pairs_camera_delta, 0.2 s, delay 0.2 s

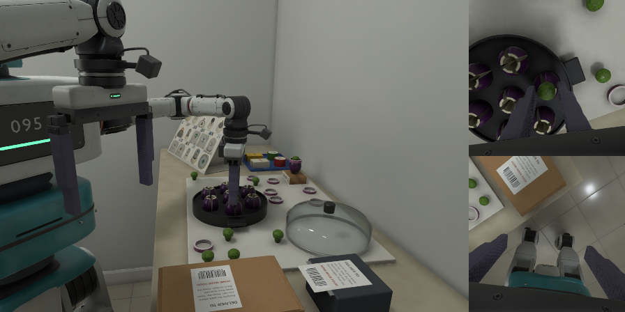R -195 55 502, -2 96 28, -52 23 -82, 128. L -2 119 902, -3 96 28, -11 28 -96, 36. Base. Camera 455, 2 -96 -28

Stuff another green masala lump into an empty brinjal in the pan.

L: position x=+2 y=-13 z=-5 rotation rx=-0.3 ry=+0.1 rz=-0.4 grip=+3 | base forward=+0 left=+0 turn_left=+0.0
